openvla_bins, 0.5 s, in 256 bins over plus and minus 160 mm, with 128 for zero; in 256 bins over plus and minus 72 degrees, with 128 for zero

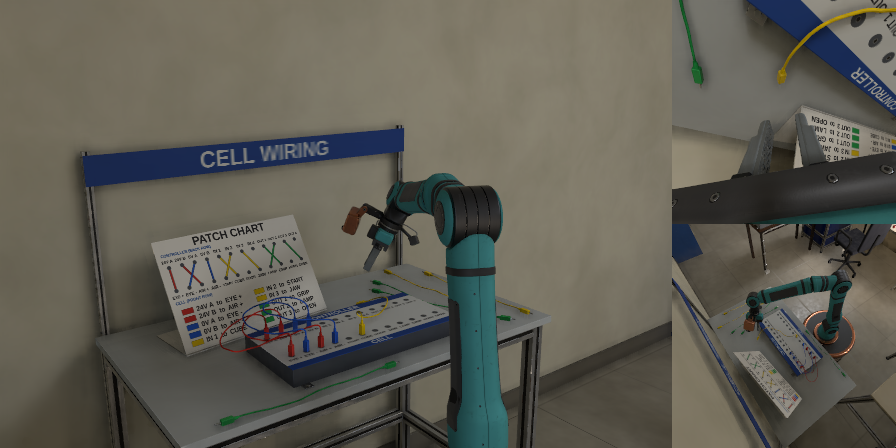R 95 119 1864, -44 86 26, -13 23 -97, 27. Camera 694, -2 -97 -24

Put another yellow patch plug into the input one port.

127 157 139 128 102 133 62
